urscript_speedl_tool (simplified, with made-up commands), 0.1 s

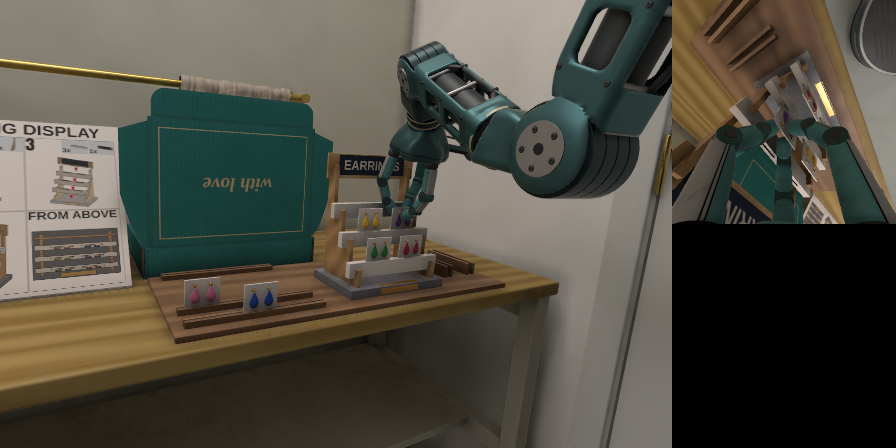R 125 108 760, -13 97 22, -50 13 -85, 13, tips 0 -15 152, 13 7 153, -13 8 152. Base. Camera 254, 1 19 98, 100 -6 0

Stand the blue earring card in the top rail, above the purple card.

speedl(in_tool([0.000, 0.000, 0.000, 0.00, 0.00, 0.00]), a=5)
rq_move(241)
set_thumb([0.000, 0.049, -0.003])
set_index([-0.041, -0.035, -0.001])
set_middle([0.044, -0.016, -0.001])
set_base([0.000, 0.000, 0.00])
